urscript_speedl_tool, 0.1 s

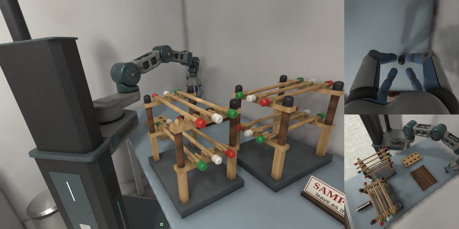R 131 382 1249, 0 100 0, 91 0 -41, 39, tips 0 -29 157, 29 0 157, 0 29 157, -29 0 157. Base. Camera 431, -4 37 93, 100 10 0

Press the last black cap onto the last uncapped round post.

speedl(in_tool([0.000, 0.000, 0.000, 0.00, 0.00, 0.00]), a=5)
rq_move(193)
set_thumb([0.000, 0.000, 0.000])
set_index([0.000, 0.000, 0.000])
set_middle([0.000, 0.000, 0.000])
set_ring([0.000, 0.000, 0.000])
set_base([0.000, 0.000, 0.00])
